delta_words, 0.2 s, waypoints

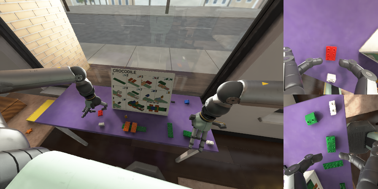R 293 533 217, 0 100 0, -29 0 -96, 38, tips 0 -29 129, 23 103 129, 0 27 131, -23 103 129. L -305 575 372, -1 100 0, 96 1 29, 38, tips 0 29 129, 23 -101 131, 0 -27 131, -23 -101 131. Base. Camera 610, 0 73 68, 100 0 0

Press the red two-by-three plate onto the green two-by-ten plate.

R right 0 open 1t500500500i500500500m500500500 L down 14 open 1t500500500i500498498m500500500r500498498 B500500500
